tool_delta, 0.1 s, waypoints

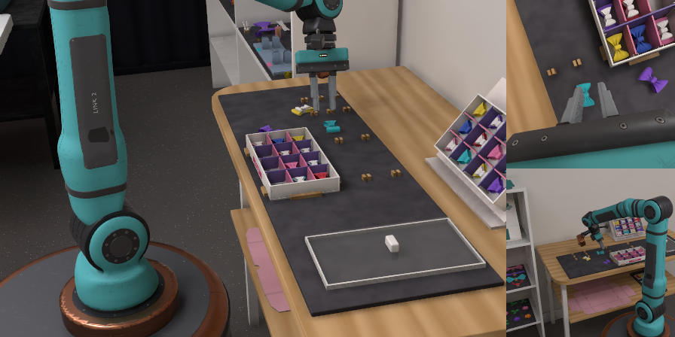R 128 585 1464, 2 93 -38, -100 -1 -8, 25. Camera 658, -2 45 89, 100 5 0

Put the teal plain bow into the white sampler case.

R487483508500500502500
